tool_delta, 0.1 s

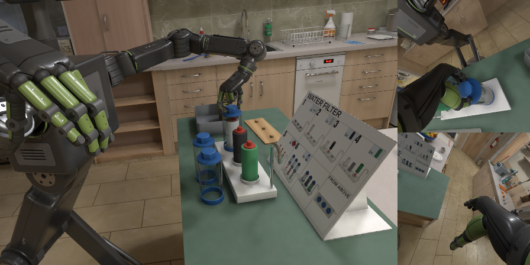R -178 133 308, 0 100 0, 98 0 -19, 96, tips 15 -12 123, 21 106 124, 4 106 125, -13 107 122, -28 104 102. L 90 385 1032, 1 100 -1, 94 -1 34, 40, tips 15 -17 124, 23 -72 125, 6 -71 125, -10 -43 56, -22 -42 51. Base. Camera 595, -4 42 91, 100 9 0

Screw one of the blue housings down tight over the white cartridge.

R501500500500500500500 L501501500500501512485t502484497i500510498m500509497r500500500l500500500 B500500500
